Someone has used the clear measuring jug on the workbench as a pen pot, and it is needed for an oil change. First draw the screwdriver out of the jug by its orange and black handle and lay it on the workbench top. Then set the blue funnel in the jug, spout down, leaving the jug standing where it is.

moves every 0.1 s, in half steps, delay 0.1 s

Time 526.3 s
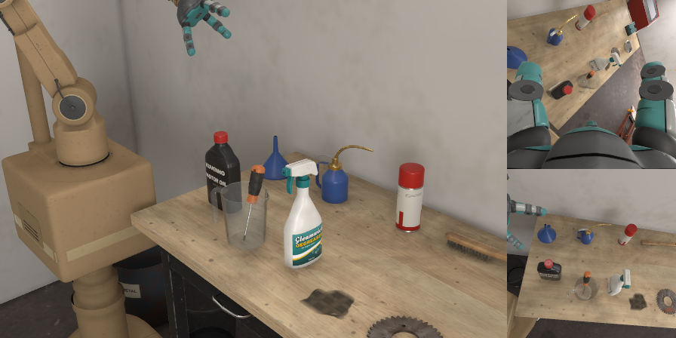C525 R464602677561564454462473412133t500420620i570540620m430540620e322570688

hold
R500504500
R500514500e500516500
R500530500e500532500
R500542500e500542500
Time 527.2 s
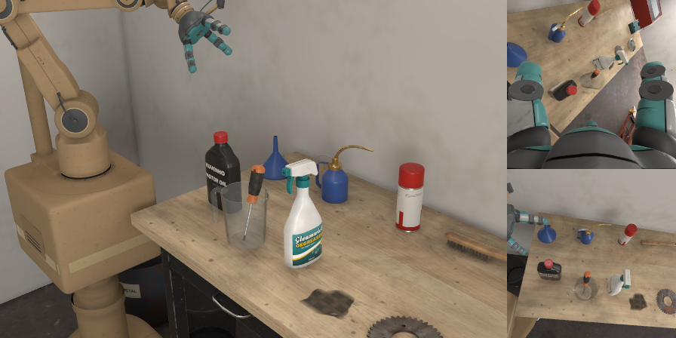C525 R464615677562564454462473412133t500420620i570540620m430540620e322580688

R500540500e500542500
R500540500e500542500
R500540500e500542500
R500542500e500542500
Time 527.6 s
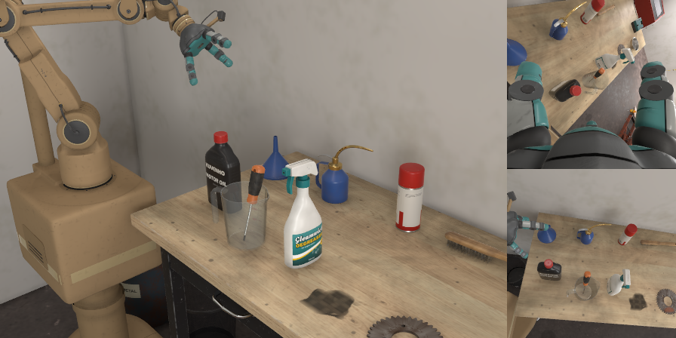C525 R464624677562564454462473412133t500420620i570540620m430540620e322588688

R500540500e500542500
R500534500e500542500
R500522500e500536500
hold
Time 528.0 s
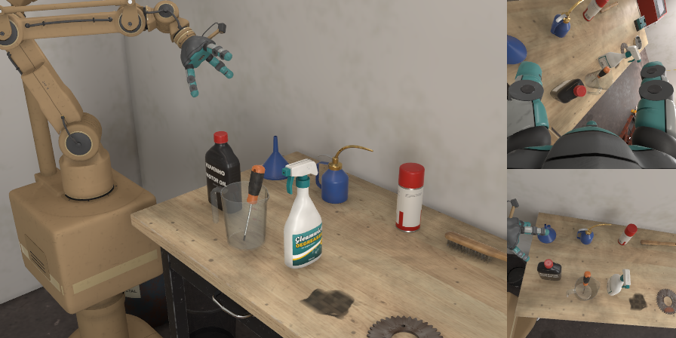C525 R464632677561564454462473412133t500420620i570540620m430540620e322597688

hold
hold
hold
hold
R502504510502502501500t500502500i498499500m502499500
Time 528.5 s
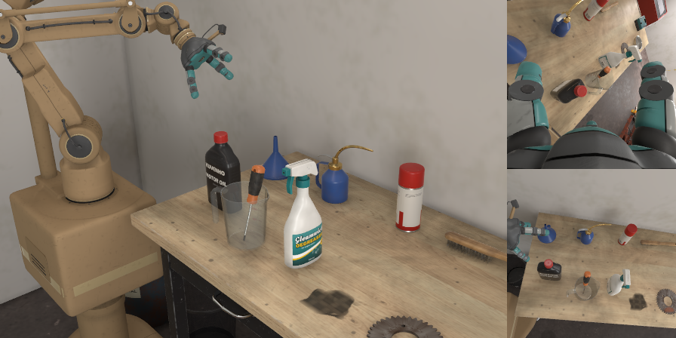C525 R464632677562564454462473412133t500420620i570540620m430540620e322600688

R502508522504502501500t500506500i495497500m505497500
R507512542509504502500t500509500i493496500m507496500
R508518557513506503500t500510499i492495499m508495499
R518524576516508505500t500510499i491495499m509495499
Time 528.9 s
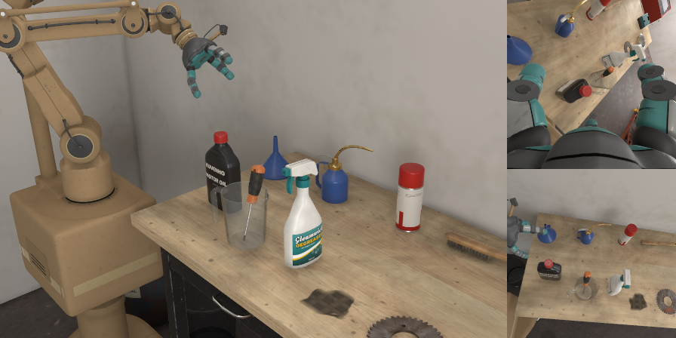C525 R464634681560566455460475411128t500426620i564537620m436537620e324599687

R526528585518508507500t500511500i491495500m509495500
R538530577517508508500t500511500i491495500m509495500
R549530557515508507500t500511500i490494500m510494500
R556528522514508508500t500511500i490494500m510494500
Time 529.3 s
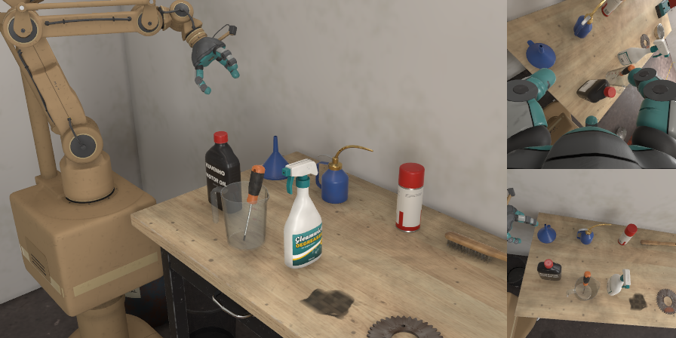C525 R469640698555573459456484412103t500439620i554531620m446531620e336595685

R558526488511506509500t500511500i490494500m510494500
R550522448509506508500t500510500i490494500m510494500
R541518417508504506500t500506499i492495499m508495499
R527516396506504505500t500501500i499500500m501500500
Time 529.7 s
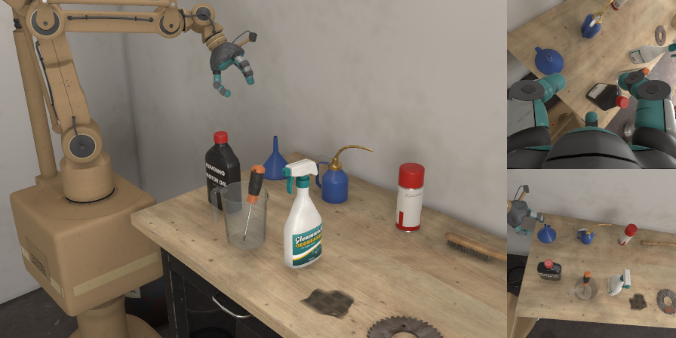C525 R480645698549579462453488413080t500450620i544525620m456525620e350592691

R518516386505502504500t500502500i499499500m501499500
R510516379503502503500t500506499i492496498m508496498
R505516379503500503500t500514496i482490493m518490493
R503520382504500501500t500502500i498499500m502499500
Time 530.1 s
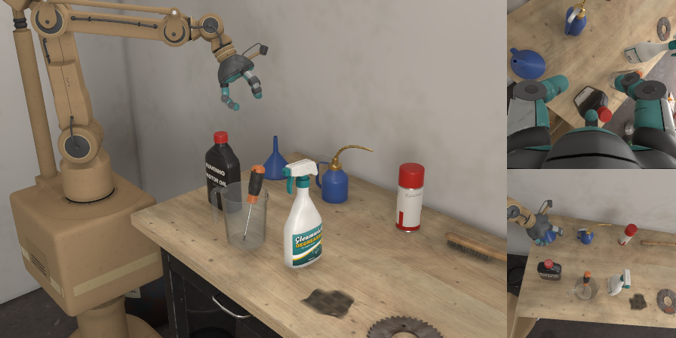C525 R486649673545582465451490414068t500456619i538522619m462522619e354592693

R501526380506502502500t500496502i505503502m495503502
R500534382506502502500t500493502
R498540388506502502500
R494544395509502502500
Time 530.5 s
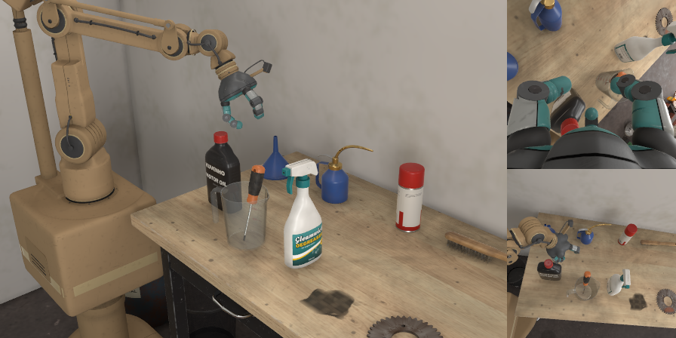C525 R487655648543585469450493413063t500457619i536521619m464521619e360592693

R492546401510502503500
R492542417509502502500
R493536435507502501500
R494526457504502501500
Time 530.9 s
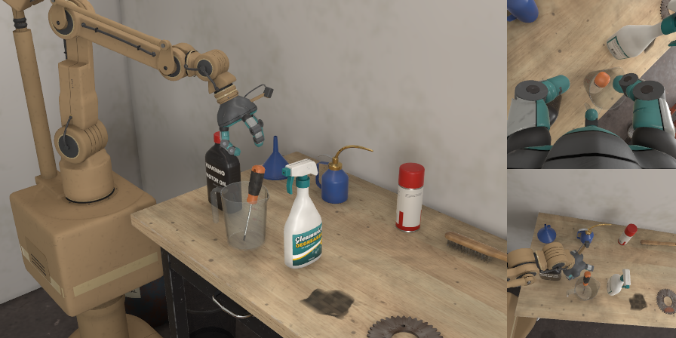C525 R485664627542587474449499414067t500456619i538522620m462522620e368592688

R497518472504502501500
hold
hold
hold
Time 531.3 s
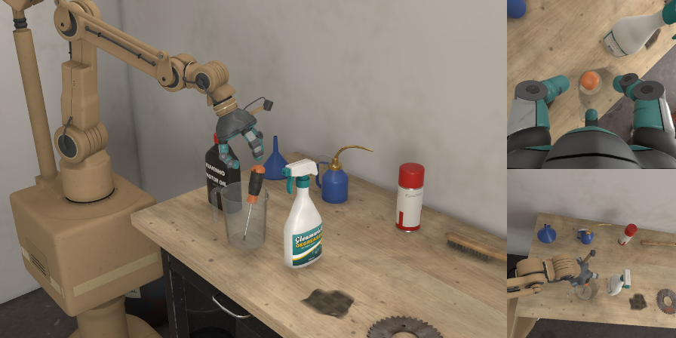C525 R485669621541588477449501414067t500456619i538522620m462522620e372593686

R500500500
Rt500502500i498499500m502499500
R501504498t500505500i496497500m504497500
R501510498
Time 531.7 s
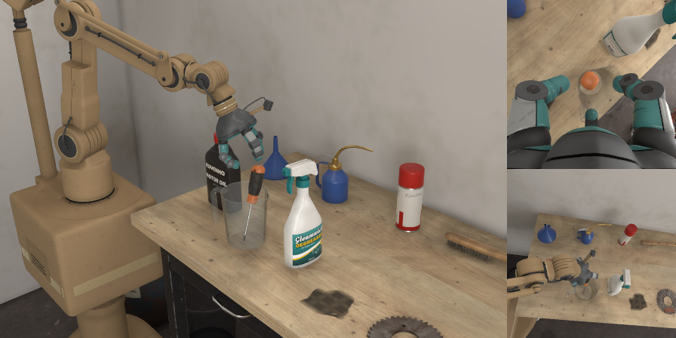C525 R485669621541588477448501414065t500457619i537521620m463521620e372593686

R503518497t500505500i496497500m504497500
R504526495t500505500i496497500m504497500
R505536494t500502499i497498499m503498499
R506540492t500506498i492495497m508495497
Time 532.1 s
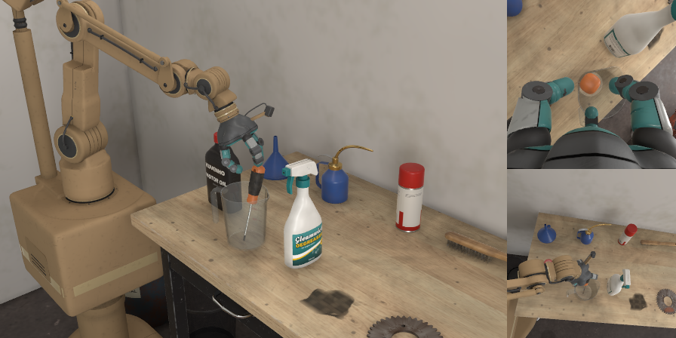C525 R485673620541588477448501414054t500463619i532519620m468519620e374593684

R506538492t500500501i499500500m501500500
R505530494t500503499i495497498m505497498
R503522497t500499501i502501501m498501501
R501514498
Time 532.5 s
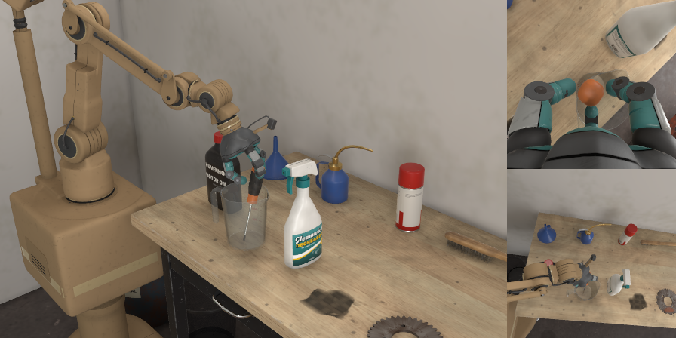C525 R487680619541588477448501414047t500465619i529517618m471517618e378594682

hold
hold
Rt500501500i500500501m500500501
Rt500505500i497498500m503498500
Ri496498500m504498500
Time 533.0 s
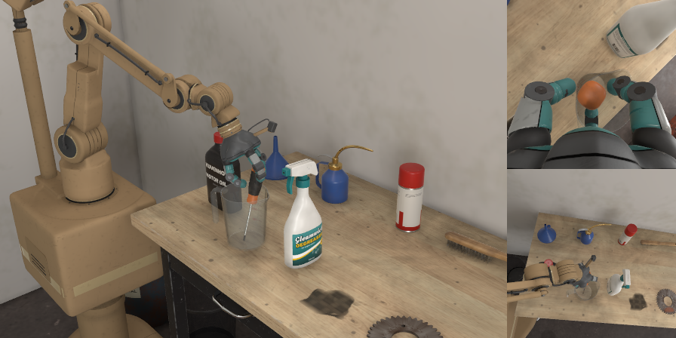C525 R487682618541588477448501414049t500465620i530517620m470517620e379595681

Rt500505500i496497500m504497500
R500500500t500505500i496498500m504498500
Rt500505500i496498500m504498500
Rt500505500i496497500m504497500
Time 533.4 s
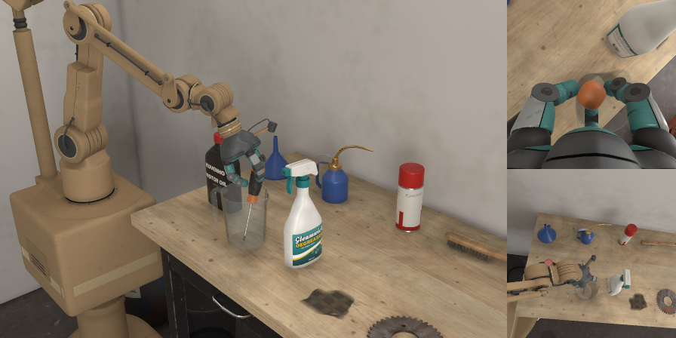C525 R487682618541588477448501414038t500471620i526515620m474515620e379595681

Rt500505500i499500500m504497500
Rt500500499m505497500
Rt500504497i493496496m505497496
Rt500508495i488493493m509495493
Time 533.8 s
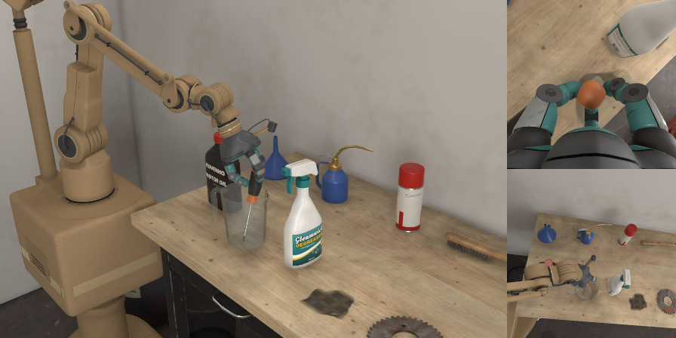C525 R487682618541588477448501414034t500473620i525515620m477513621e379595681

Rt500509495i487493492m510494492
Ri489493494
Rt500508496m510495494
hold
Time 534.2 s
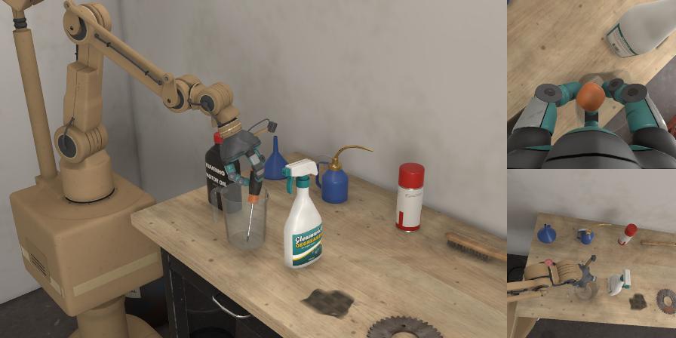C525 R487682618541588477448501414031t500475619i523514619m478513619e379595681

hold
R500494500
R500484500
R500468500
R500450500i489493493m507496496
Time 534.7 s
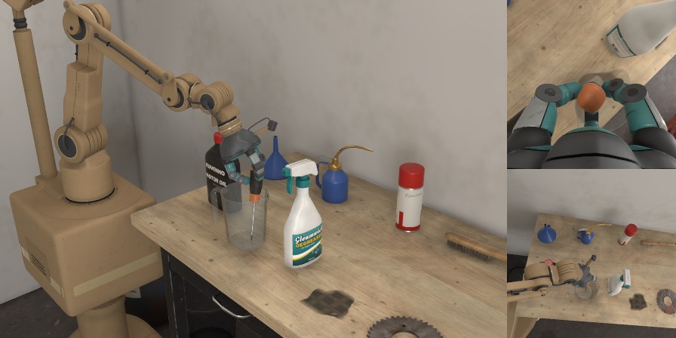C525 R487681618541588477448501414030t500475619i524514619m480512618e379594682

R500430500
R502414501t500508496i488492492
R500400503500498500500t500510495i487491491m508495495
R502396504499498502500t500511494i486490489m509495493
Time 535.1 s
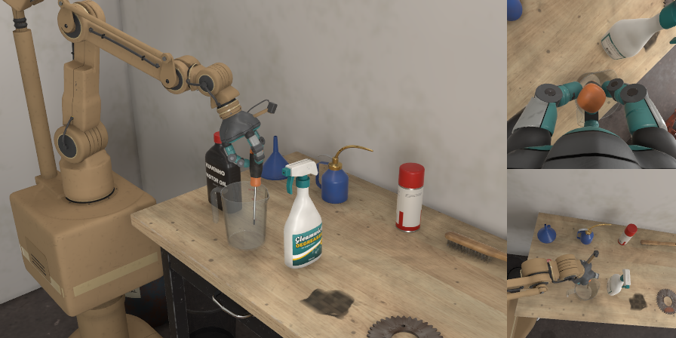C525 R487670618541588477448501414029t500475619i523514619m480511618e374593684

R502402510493492502500i485490489m510494493
R505416517487486503500i485490489
R506438528482476506500i486490490
R511458537474468510500i486490490
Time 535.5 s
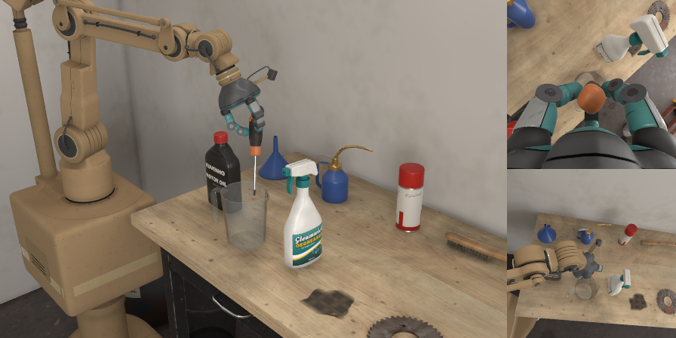C525 R488647620540588476453497412029t500475619i523513619m480511618e371592687

R515482548469460513500i486490489
R516502557466454516500i486489489
R516518559464450520500i486489489
R518530558462450521500i486489489
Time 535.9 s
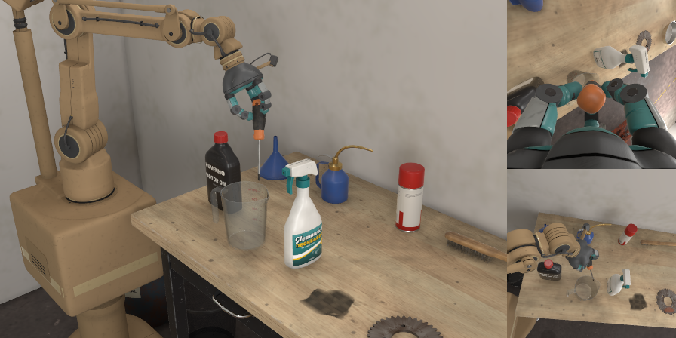C525 R490642630540586468481474405029t500475619i523513619m480511618e368592689

R518540558464450522500t501511494i486489489
R517548555466450524500t501511494i486489489m509495493
R516554554466450524500t501511494i486489489
R514556553466450524500t501511494i486489489
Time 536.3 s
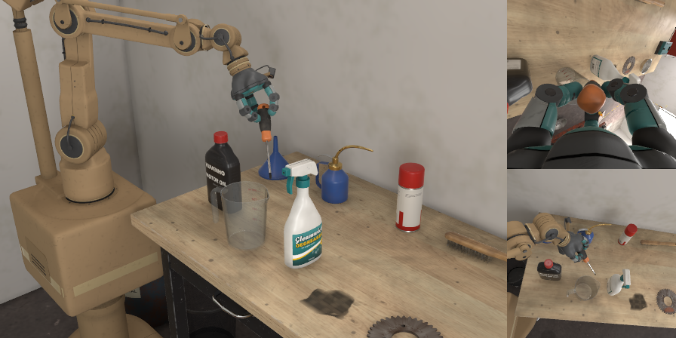C525 R494649641539583461516452414029t500475619i523513619m481511618e368592691

R511558553466450526500t501511494i486488489
R511560553467450528500t501511494i486488490
R513564551467452528500t501511494i486488490
R510566549467452528500t501511494i486488489
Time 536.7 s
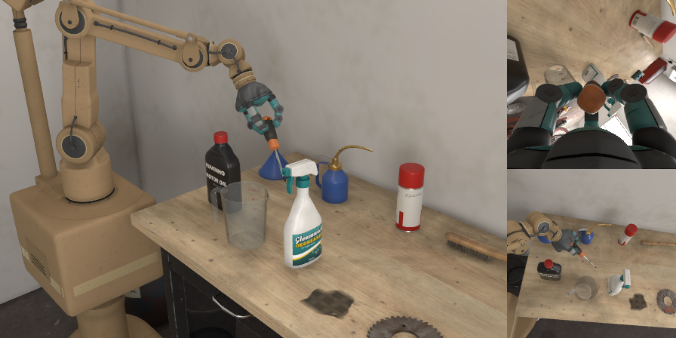C525 R497663653540579454558439446029t500475619i523513619m481511618e371592691

R509566546467450528500t501511494i486488489m509495494
R509568540467450528500t501511494i486488489
R506568533467454528500t501511493i486488488m508495494
R504566527470456527500t501511493i486487488
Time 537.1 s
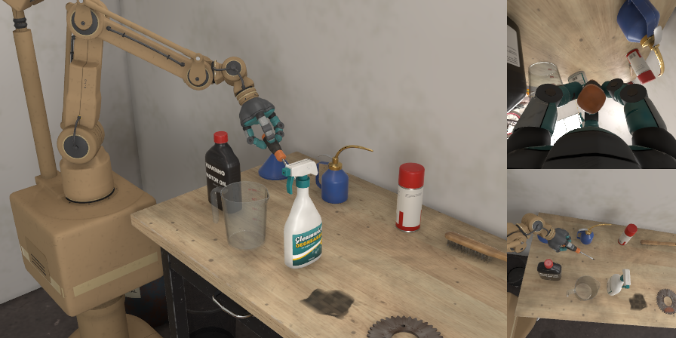C525 R499677663542575450582445487028t500475619i523513619m481511618e379594693

R502556520476462524500t501511494i487488489
R502546514481470518500t501511494i487488489
R501532508486478512500t501511494i487487489
R500520503491486508500t501511494i487487489m508496495
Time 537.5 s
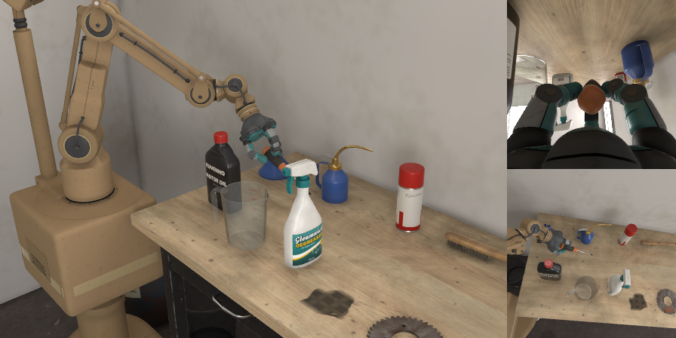C525 R500690667544573447589460521028t500475618i523513619m481511618e387596694

R499508502496494505500t501511494i487487489
Rt501511494i487487489m507496495
Rt501511494i487487489
Rt501511494i487487489
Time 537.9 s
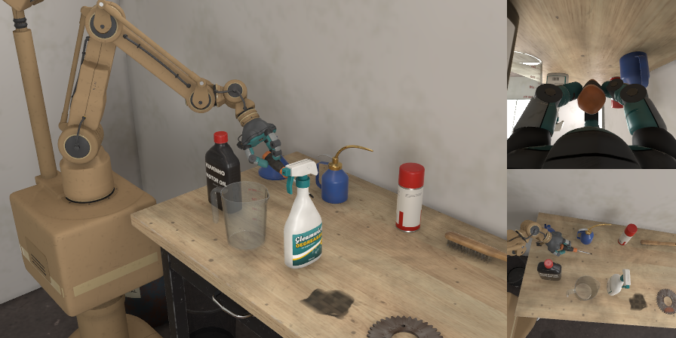C525 R500693668545572447589465528028t500475618i523513619m481511618e389597694

R498500499t501511494i487487489
R498504499t501511494i487487489
R500512500t501511494i487487489
R501524498t501511494i487487489m506496496
R500534500499500502500t501511494i487487489
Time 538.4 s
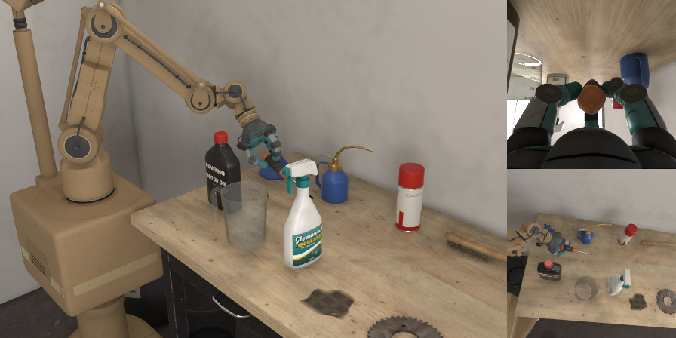C525 R500693668545572447589465528028t500475618i523513619m481511618e390597694

R500540500t501511494i487487489
R500546500t501511494i487486489
R498550499t501511494i487486489
R498548499t501511493i487486488
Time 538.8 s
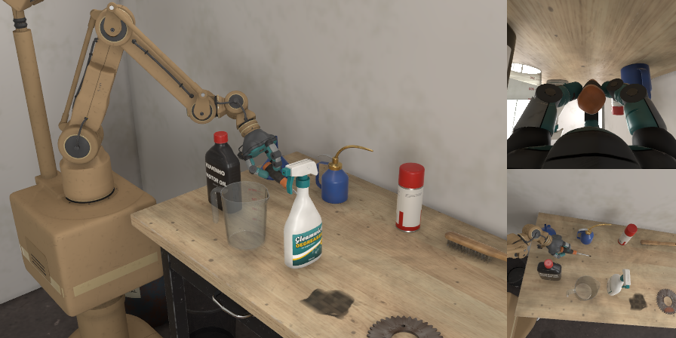C525 R500703668544572447590465528028t500475618i523513619m481511618e396600694

R500546500500502500500t501511493i487486488m506497496
R500542500t501511494i487486488
R500536500t501512494i487486488
R501528498t501512493i486485487
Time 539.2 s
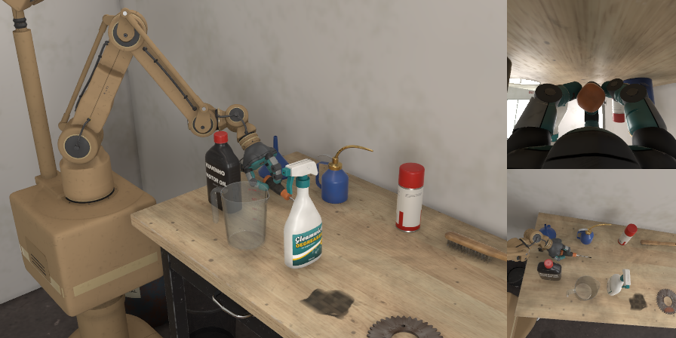C525 R500712668545571446589465528030t500475619i523513619m479512618e404604695

R501518498t501513492i486485487
R501512498t501513492i486486487
Rt501513492i486486487
Rt501512493i486486487
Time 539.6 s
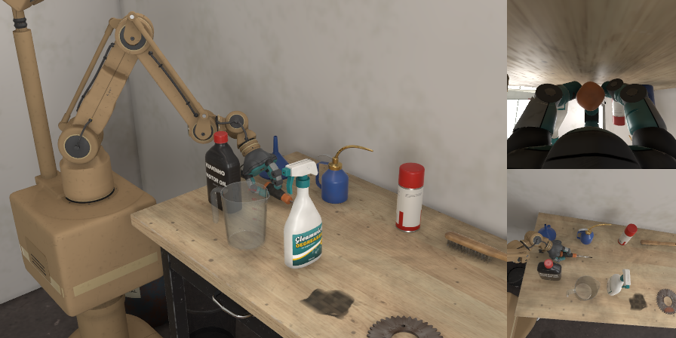C525 R500717667545570445589465528032t500474619i523513619m477513619e408606695

Rt501512493i486486487
Rt501512493i486486487
Rt501511494i489489491m507495496
R500500500t500504498i496496498m502498499
Rt500499500i501500500m499500500
R500496500
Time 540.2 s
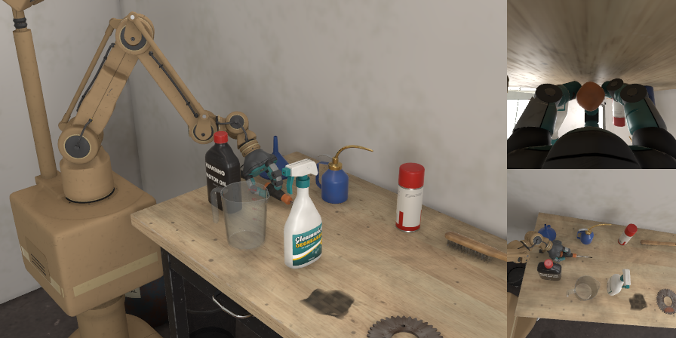C525 R500717667545571446589465528032t500474619i523513619m477513619e408606695

R500494500503500505500t500499499i500500499m499501500
Rt500499499i500500499m498501500
R502496501502498501500t500497499i502501499m496502500
Rt500493500i506504500m492505501
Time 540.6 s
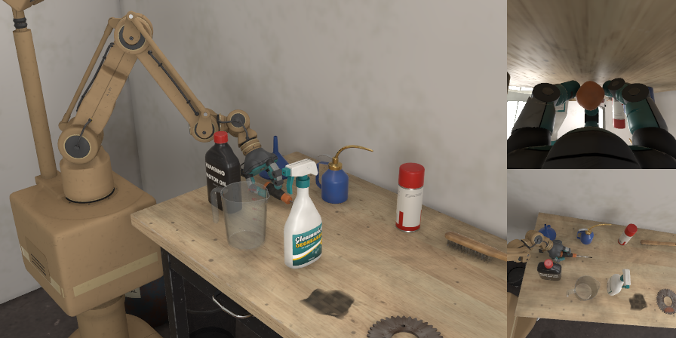C525 R500716667543573447590467527036t500471619i525514619m476514618e407605694

Rt500492500i507504500
Ri505503501m495503501
hold
hold
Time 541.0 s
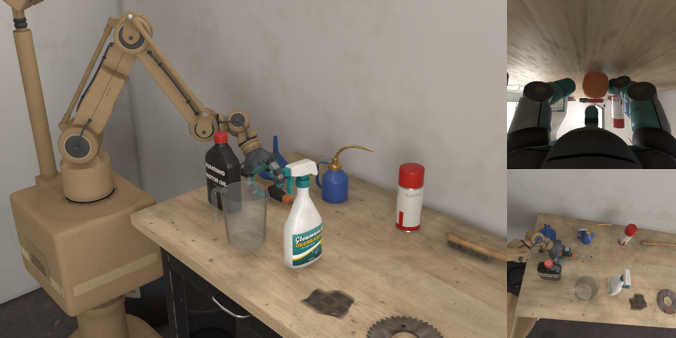C525 R500716668544573447590466528051t500464619i531518619m469518619e407605694

hold
Rt500500501
R499492502
R496484505
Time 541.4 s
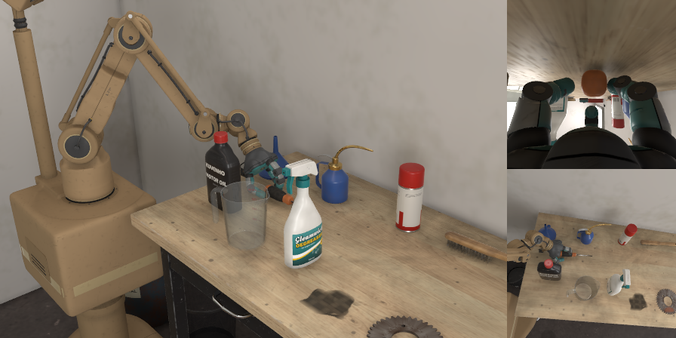C525 R500716668544573447590466528052t500463619i531518620m469518619e407605694

R492470509
R490458515496496499500t500502500i499499500m501499500
R485448534488490498500t500504499i496498499m503498499
R482446555481484498500t500502500i499499500m501499500
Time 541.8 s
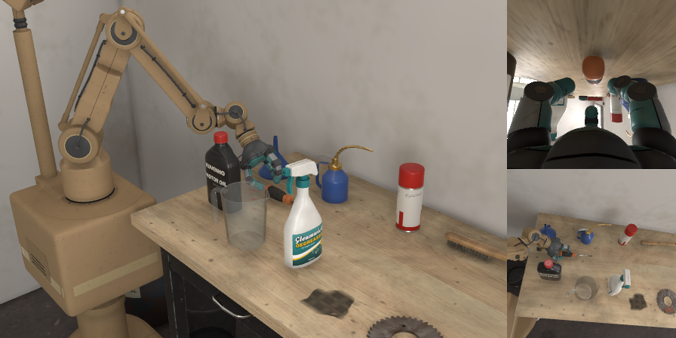C525 R499710670544572447590467529052t500464620i531518620m469518620e402602695

R475448575474476494500
R473452591467470494500
R472460608461466494500
R476470619458464495500
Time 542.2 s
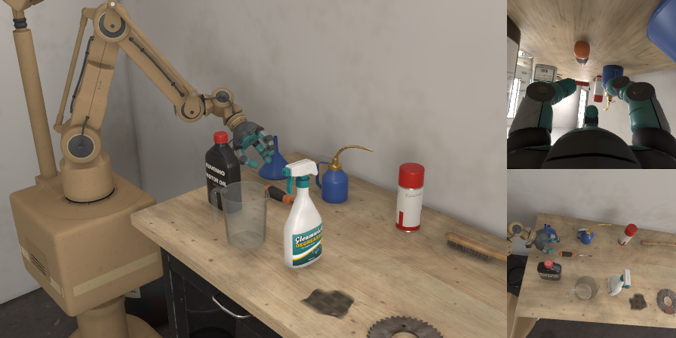C525 R494699684555561443582471549048t500465620i530517620m470517619e392598700

R484482618457464493500
R493492610459466493500
R503500595464472494500
R511506576469476493500
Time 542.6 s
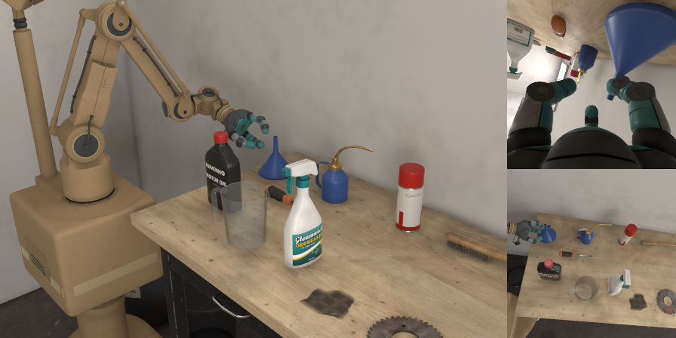C525 R491695711573539444564489576048t500465620i530517620m470517619e392599709

R514510550478484495500
R510510529484490497500
R506506512
hold
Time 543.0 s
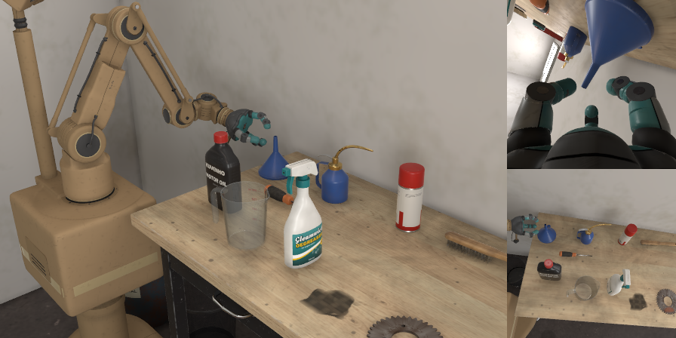C525 R493696721580528447555500583048t500465620i530517620m470517619e399604718

hold
hold
R504500498t500502500i498499500m501499500
R509502495500498500500
R516504490t500504498i495497498m505497498
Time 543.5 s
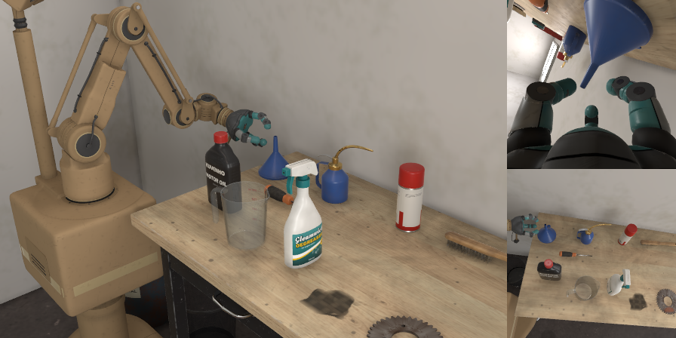C525 R494697721580528447555500583048t500466620i529517620m470517619e399605718

R523506485t500502500i498499500m502499500
R529510483t500503499i497498499m503498499
R533512478t500500501i501500501m499500501
R532510479m500500501
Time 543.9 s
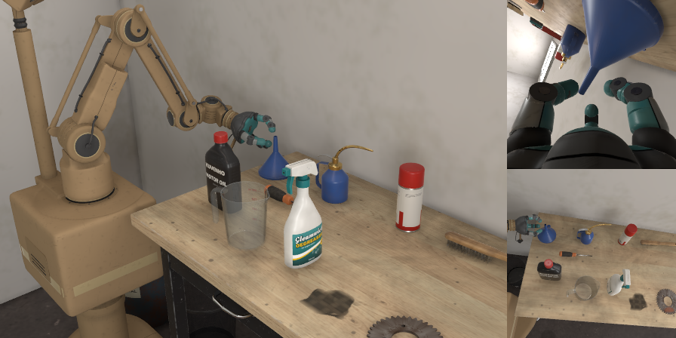C525 R498698718581528448554500584041t500469619i526515619m473516619e403606717

R525508482
R516504490
R511502493
hold
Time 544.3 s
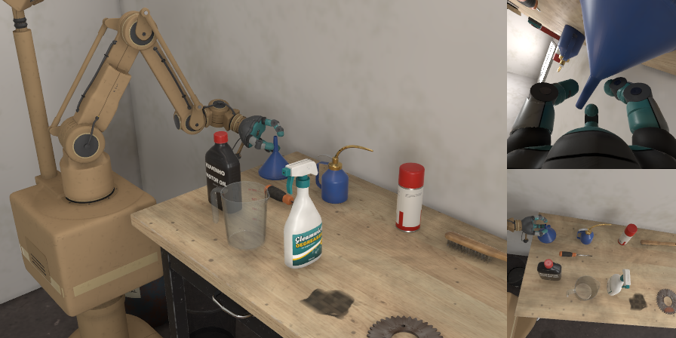C525 R504700714581528448554500584042t500469620i527516620m473516620e406608716

R501500498
Rt500503500i498499500m502499500
R500500500t500506500i495497500m505497500
hold
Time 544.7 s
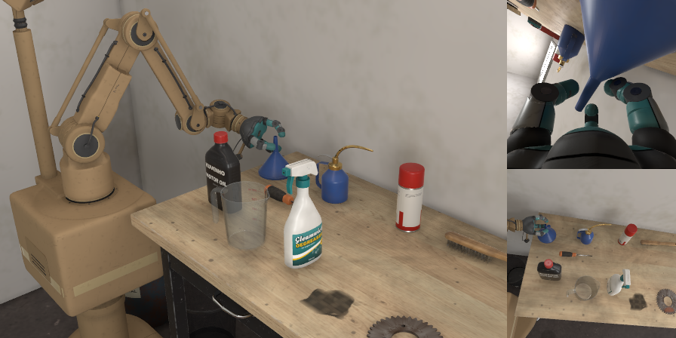C525 R505700714581528448554500584040t500470620i526515620m474515620e407609716

Rt500506500i495497500m505497500
Rt500506500i495497500m505497500
Rt500506500i495497500m505497500
Rt500504499i495497502m507496502
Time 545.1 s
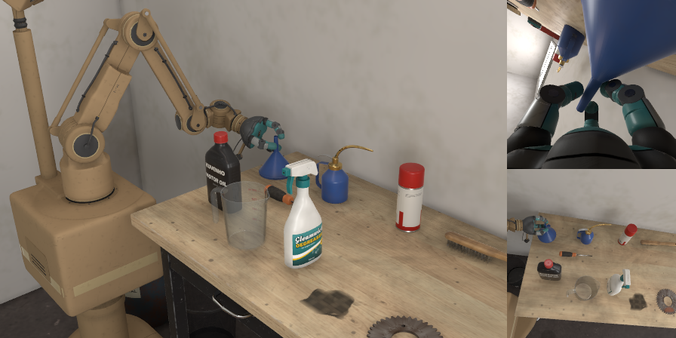C525 R505700714581528448554500584027t500477620i521512620m479512620e407609716

Rt500500499i499500499m507496502
Rm507496500
hold
Rt500505498i495497498m504498498
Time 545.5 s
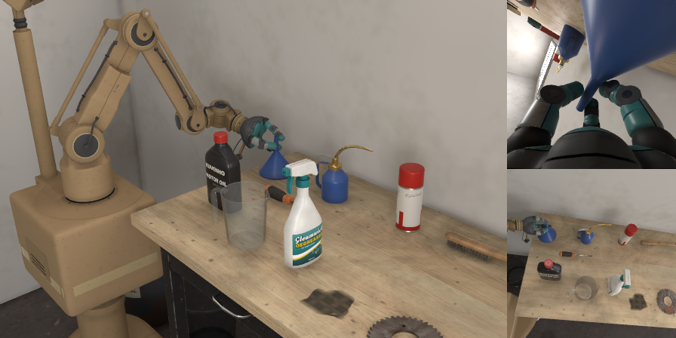C525 R505700714581528448554500584024t500476620i520512621m483510623e407609716

Rt500509496i490494496m507496495
Rt500511494i487493493m511494492
Rt500511494m510494492
Ri492495494
